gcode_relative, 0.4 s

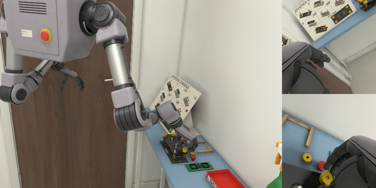R 285 -506 866, 0 1 -100, 33 -94 -1, 30, tips 15 24 125, 22 69 126, 5 69 125, -11 40 66, -27 38 59. L 319 190 1018, 0 0 -100, -70 72 0, 96, tips 15 12 123, 26 -105 124, 5 -106 125, -16 -106 122, -40 -102 103. Base. Camera -721 -684 1484, 87 37 -34, 41 -91 6

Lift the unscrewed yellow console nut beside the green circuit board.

T1 G91 G1 X0.0 Y-0.5 Z0.1 A-0.2 B-0.1 C-27.9 S29.8
